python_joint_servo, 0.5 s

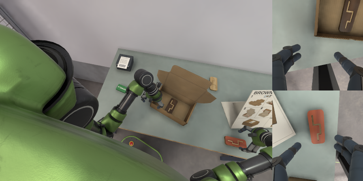R joints 36 6 104 31 -85 129, 477 -437 94, -2 0 -100, -94 -34 2, 79, tips 0 -49 146, 12 48 147, -12 47 147. L joints -8 -9 128 42 -107 115, 377 106 146, 1 0 -100, -2 -100 0, 80, tips 0 49 145, 12 -48 147, -12 -47 147. Torso joints 670. Base. Camera 87 33 856, 39 25 -89, 53 -85 0
right.servo_j([0.622, 0.098, 1.807, 0.548, -1.489, 2.250])
right.gripper.move(0.079)
right.move_thumb(0.000, -0.049, 0.146)
right.move_index(0.012, 0.048, 0.147)
right.move_middle(-0.012, 0.047, 0.147)
left.servo_j([-0.148, -0.152, 2.232, 0.730, -1.869, 2.000])
left.gripper.move(0.080)
left.move_thumb(0.000, 0.049, 0.145)
left.move_index(0.012, -0.048, 0.147)
left.move_middle(-0.012, -0.047, 0.147)
torso.move(0.670)
base.move(0.000, 0.000, 0.000)

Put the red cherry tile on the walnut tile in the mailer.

right.servo_j([0.624, 0.082, 1.684, 0.559, -1.372, 2.175])
right.gripper.move(0.080)
right.move_middle(-0.012, 0.048, 0.147)
